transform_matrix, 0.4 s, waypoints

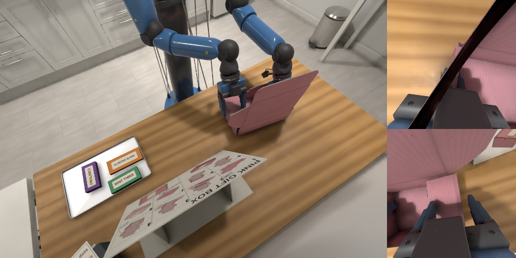R 508 -32 92, 46 -8 -88, -17 -99 0, 75. L 567 187 24, 48 -7 -88, -17 -99 -1, 13. Base. Camera 811 -344 692, -45 19 -87, 49 87 -6
right matrix: 0.871 -0.168 0.462 0.508 -0.149 -0.986 -0.077 -0.032 0.469 -0.002 -0.883 0.092; gripper: 0.075
left matrix: 0.863 -0.170 0.475 0.567 -0.153 -0.985 -0.075 0.187 0.481 -0.008 -0.877 0.024; gripper: 0.013
base: 0.000 0.000 0.000

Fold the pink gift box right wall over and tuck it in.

right matrix: 0.867 -0.166 0.470 0.511 -0.146 -0.986 -0.080 -0.031 0.477 0.001 -0.879 0.084
left matrix: 0.852 -0.172 0.494 0.568 -0.151 -0.985 -0.082 0.185 0.500 -0.005 -0.866 0.015; gripper: 0.004
